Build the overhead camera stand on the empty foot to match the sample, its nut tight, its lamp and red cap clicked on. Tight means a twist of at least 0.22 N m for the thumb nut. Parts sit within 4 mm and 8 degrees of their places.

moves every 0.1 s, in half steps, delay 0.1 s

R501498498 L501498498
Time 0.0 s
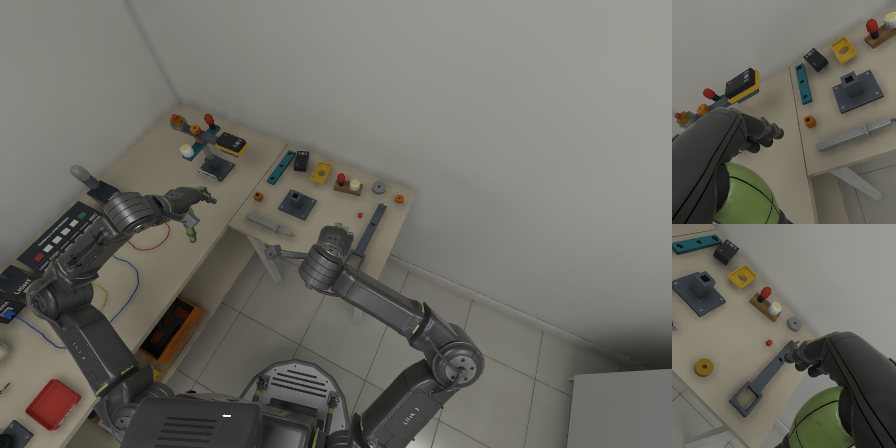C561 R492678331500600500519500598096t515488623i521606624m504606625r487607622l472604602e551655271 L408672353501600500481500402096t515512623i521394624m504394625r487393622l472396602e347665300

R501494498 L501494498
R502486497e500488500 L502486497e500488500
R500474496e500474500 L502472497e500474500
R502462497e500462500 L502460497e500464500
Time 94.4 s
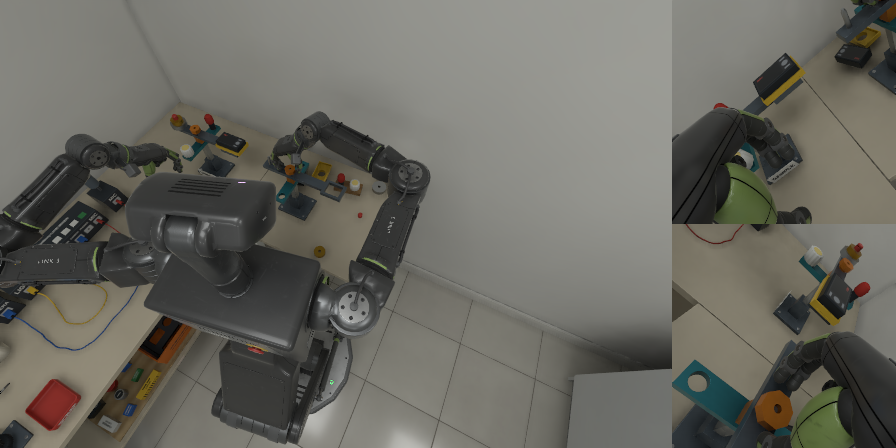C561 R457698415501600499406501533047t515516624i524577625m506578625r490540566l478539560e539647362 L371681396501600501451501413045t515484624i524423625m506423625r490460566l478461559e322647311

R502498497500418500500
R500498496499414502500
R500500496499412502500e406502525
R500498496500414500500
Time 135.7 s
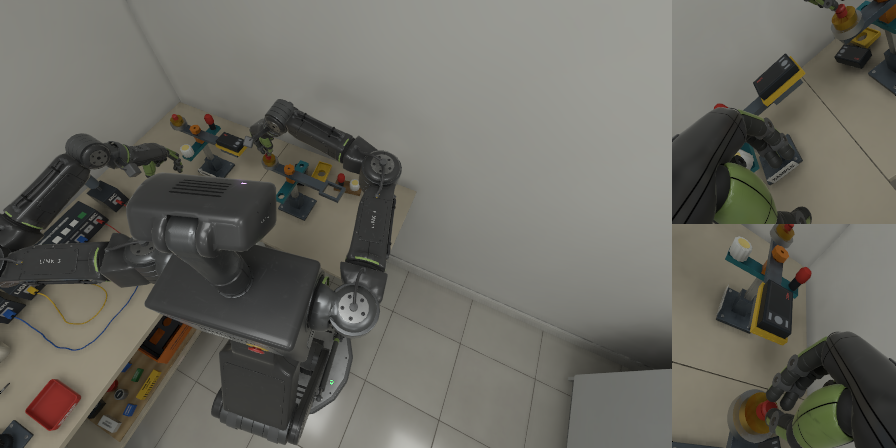C561 R440688424501600501426500567003t516538624i524555625m506555625r490540566l478539559e523645367 L371681395501600501451501413045t515484624i524423625m506423625r490460566l478461559e322648311

R502502497t501512496i499494498m499495498r500500497l501501498
R501506498t500501500i500499500m500499500r500500501l501500500
R501510498t499496502i501503501m500503501r500500501l500500501
R502510497i500503501
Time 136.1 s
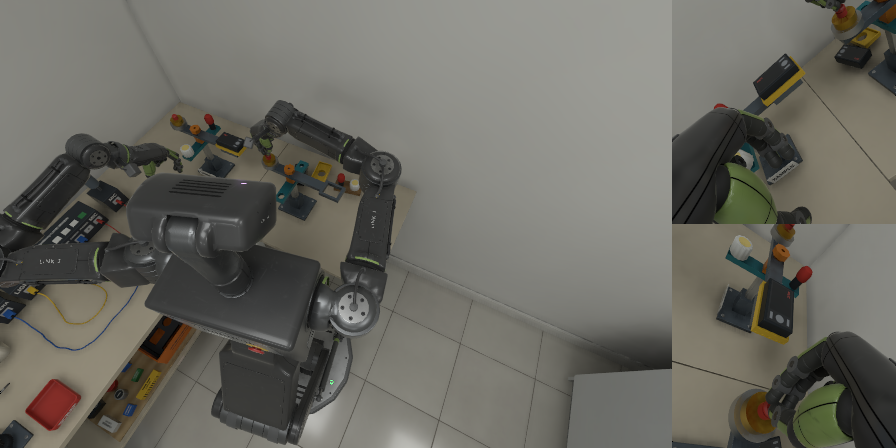C561 R440689424501600501426500567000t516542623i524553625m506553624r490540565l479539558e523645367 L371681395501600501451501413045t515484624i524423625m506423625r490460566l478461559e322648311

R502510497
R504516497t500498500m500502501
R504520497t500498500i501503501
R504522497
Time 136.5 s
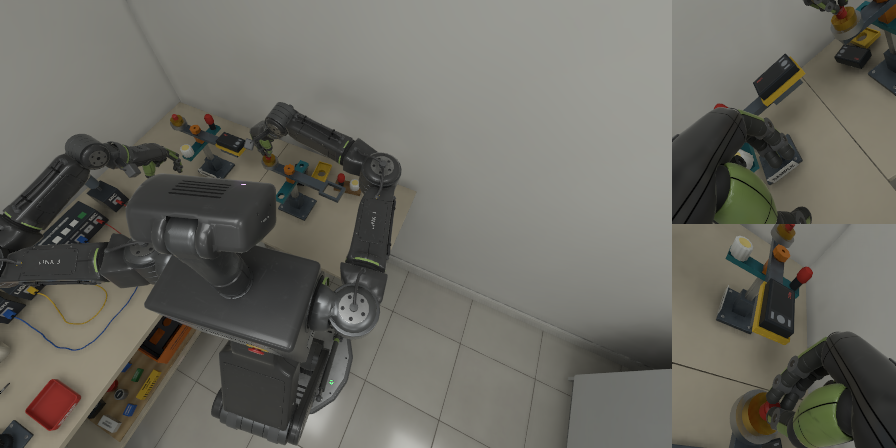C561 R439689424500600502426499567000t515539624i523554625m506555624r490540566l478539559e523646367 L371681395501600501451502413045t515484624i524423625m506423625r490460566l478461559e322648311

R505526498m501503502
R506532497i501504501
R506536497t500498501i501505502
R506540497m500504503
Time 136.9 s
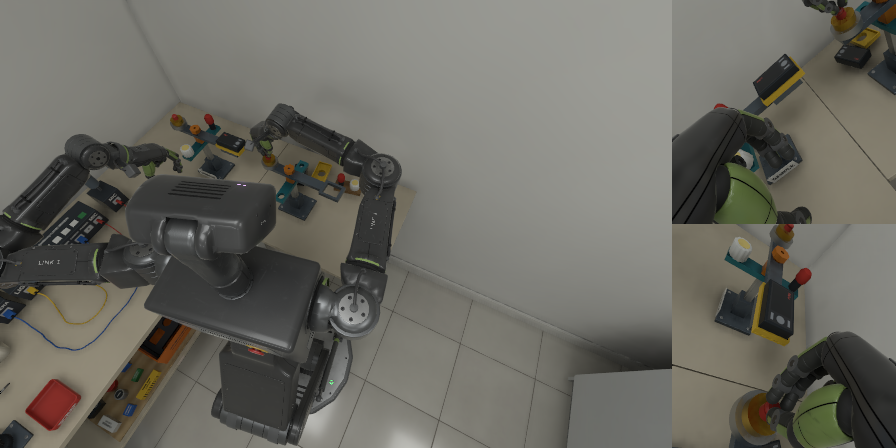C561 R439690424499600503426497567001t515538624i523554624m506554624r490540566l478539559e523647367 L371681395501600501451502413045t515484624i524423625m506423625r490460566l478461559e322648311

R506544497i501506502
R506548497m500505504
R503500504500500500500i501507503m501506504
Rt501498500i502508503
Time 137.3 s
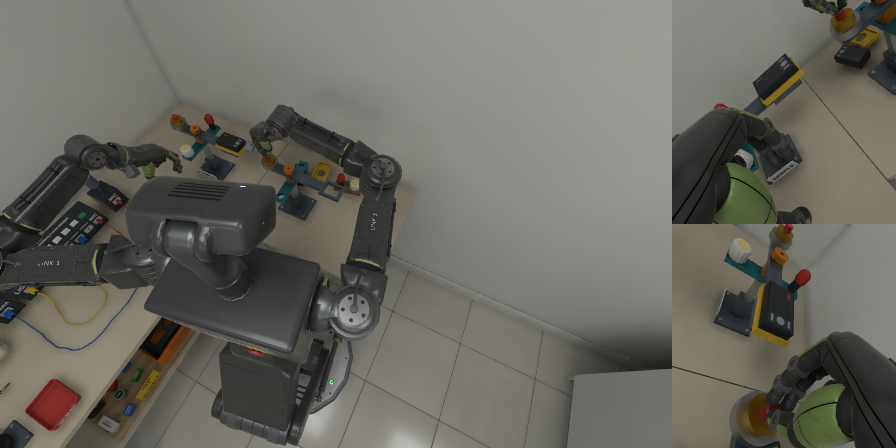C561 R439690424499600504426497567001t514538624i523553624m506554624r490540566l478539559e523647368 L371681395501600501451502413045t515484624i524423625m506423625r490460566l478461559e322648311

Rt501499500i501504501m501506503
Ri500498499m500499499
Rt500501500i499496499m499497498
hold
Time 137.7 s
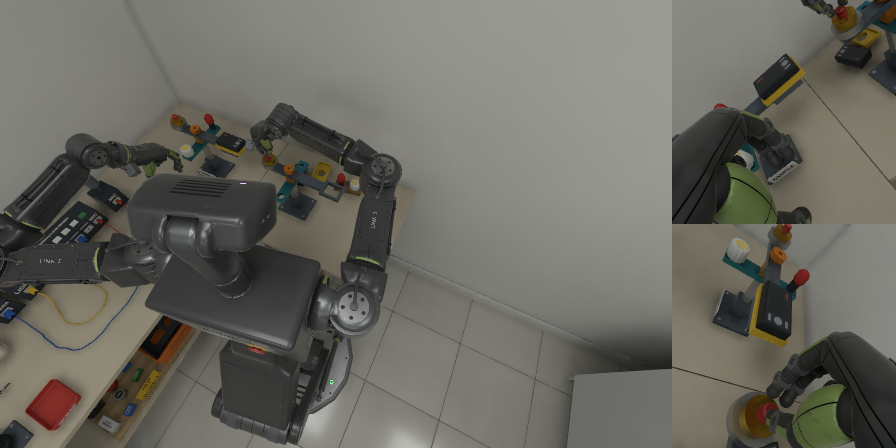C561 R439689425499600504426497567007t515537624i524558626m507559627r490540566l478539559e523647367 L371681395501600501451501413045t515484624i524423625m506423625r490460566l478461559e322648311

R501498498t500501500m500498499
hold
hold
hold
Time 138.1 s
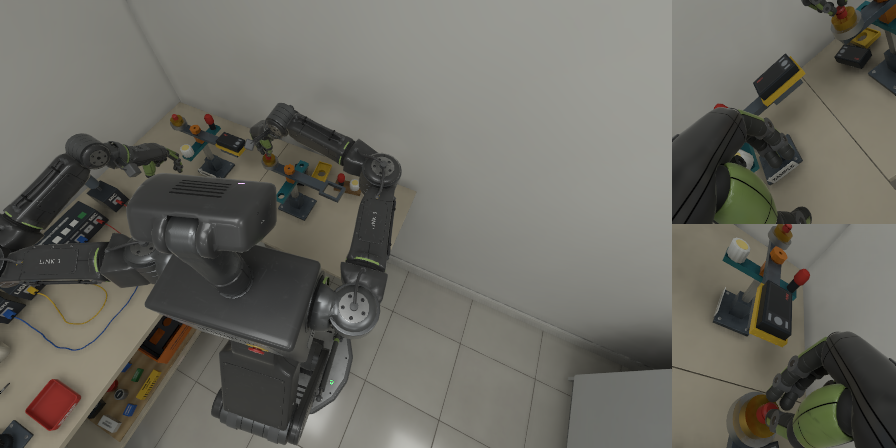C561 R439689424499600503426497567004t515537624i524556626m507556626r490540566l478539559e523647367 L371681395501600501451501413045t515484624i524423625m506423625r490460566l478461559e322648311

R502498497
Rt500502500
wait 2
R501498498
Rt501489500i500511500m500511500
Rt501474499i500523500m500523500
Rt501471498
Rt500483499
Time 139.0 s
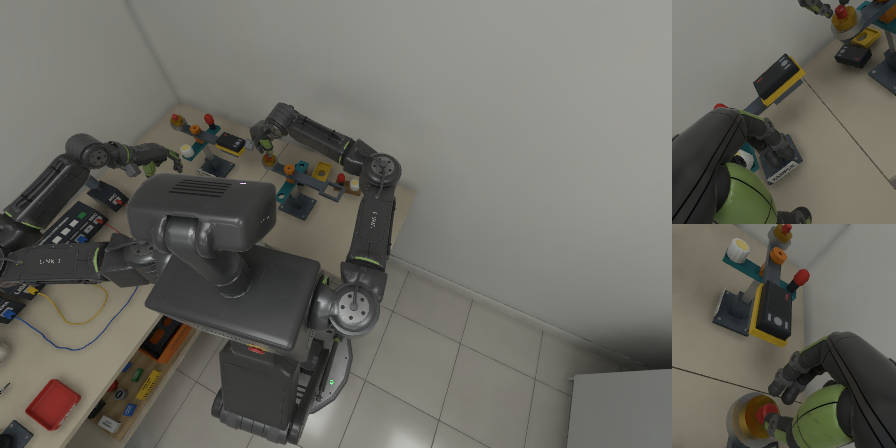C561 R439689425499600503426497567025t516528625i524567626m507567626r490540566l478539559e523647367 L371681395501600501451501413045t515484624i524423625m506423625r490460566l478461559e322648311

Rt499497500
Rt499503501
R507494499
R518492505t500502500
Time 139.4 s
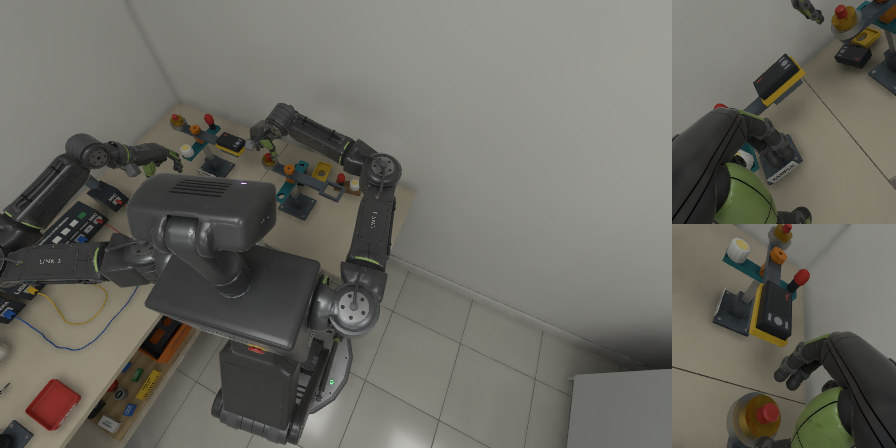C561 R439689425499600503426497567051t515513624i524579626m507579626r490540566l478539559e523647367 L371681395501600501451501413045t515484624i524423625m506423625r490460566l478461559e322648311

R540504515500504500500
R564530525499512502500
R580552524499522502500
R585558520498528499500
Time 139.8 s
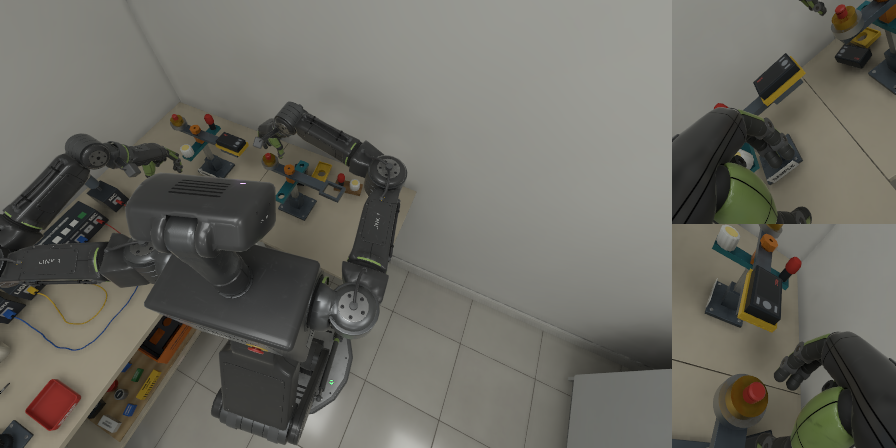C561 R447692428499600503429497570050t515515624i524579626m507579626r490540566l478539559e528649366 L371681395501600501451502413045t515484624i524423625m506423625r490460566l478461559e322648311

R585558516498532499500
R586558514498536499500e545518482
R586558514498536499500e540518481
R586556514497534501500e539518480
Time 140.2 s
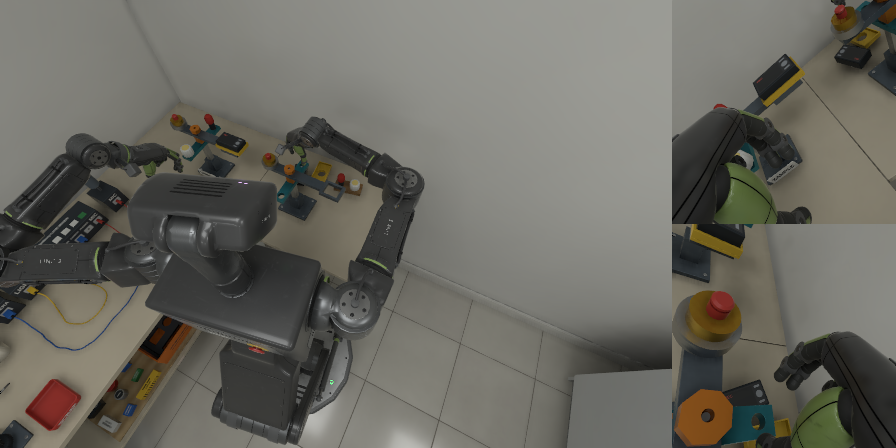C561 R465705432500600502447498585049t515515624i524579626m507579626r490540566l478539559e539655363 L371681395501600501451501413045t515484624i524423625m506423625r490460566l478461559e322648311

R589556513497534501500e537522479
R590556511498534499500
R588552510500534500500
R588556510500534500500
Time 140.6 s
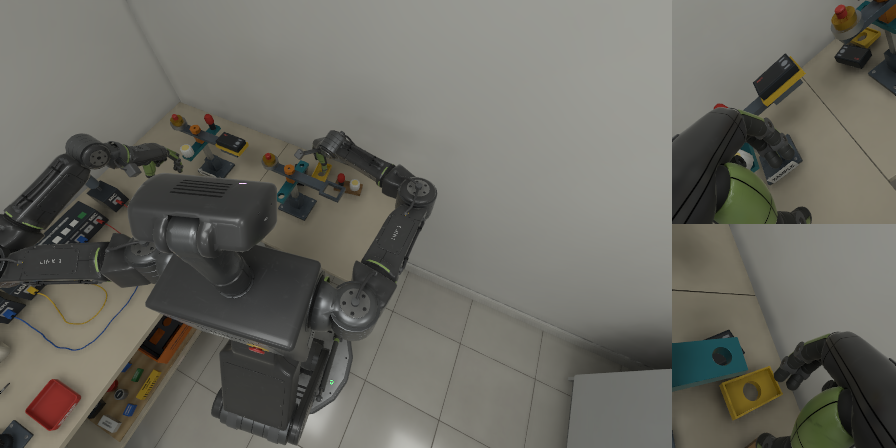C561 R484717435500600500471500596049t515515624i524579626m507579626r490540566l478539559e546659358 L371681395501600501451501413045t515484624i524423625m506423625r490460566l478461559e322648311

R573552509498528499500
R548544504498518499500
R522528501500508500500
R510512499
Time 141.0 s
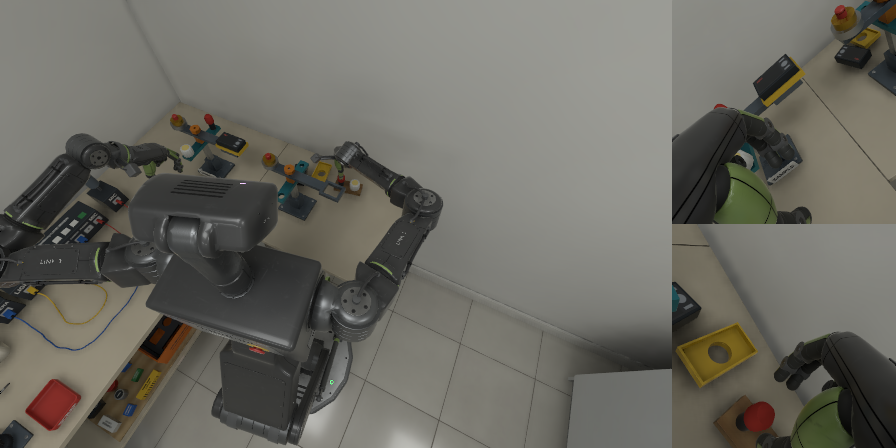C561 R499729437499600499491501600050t515515624i524579626m507579626r490540566l478539559e550665355 L371681395501600501451501413045t515484624i524423625m506423625r490460566l478461559e322648311

hold
hold
hold
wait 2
R498496499
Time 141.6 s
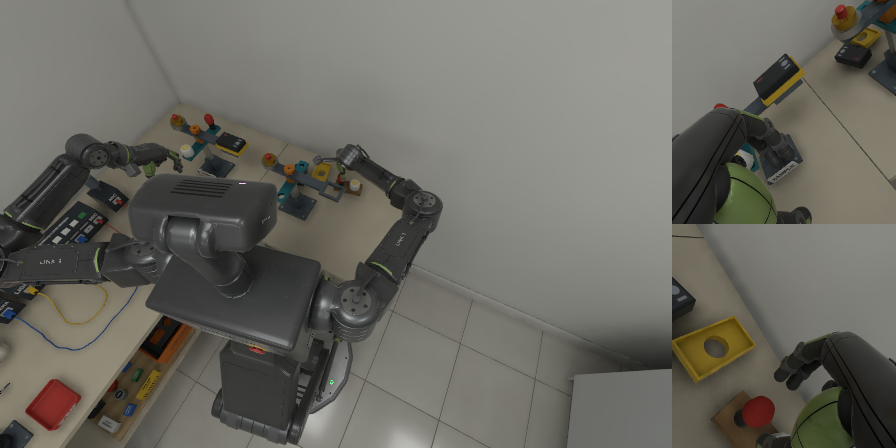C561 R500731437499600499492501600050t515515624i524579626m507579626r490540566l478539559e551667355 L371681395501600501451501413045t515484624i524423625m506423625r490460566l478461559e322648311

hold
hold
R502498497500502500500
hold
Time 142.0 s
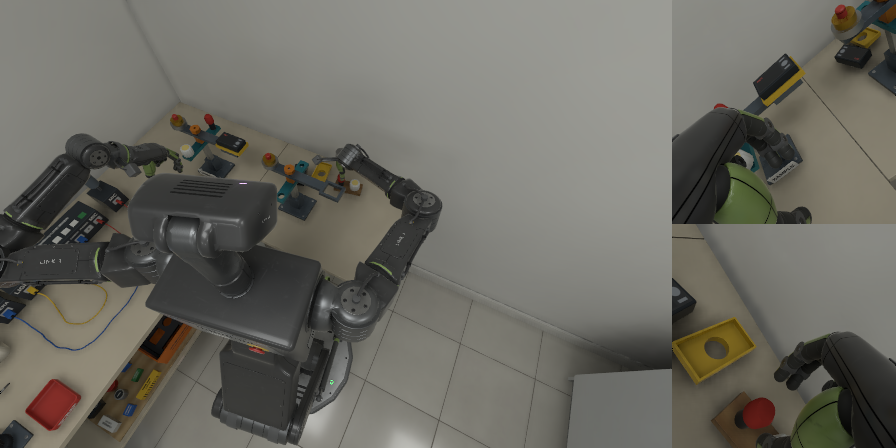C561 R500731438499600499492501600050t515515624i524579626m507579626r490540566l478539559e550666355 L371681395501600501451501413045t515484624i524423625m506423625r490460566l478461559e322648311

R501502498t500505500i500494500m500494500
R500514500
R498528499i500494499m500494499
R499538497t500504500i500493499m500494499e488516505
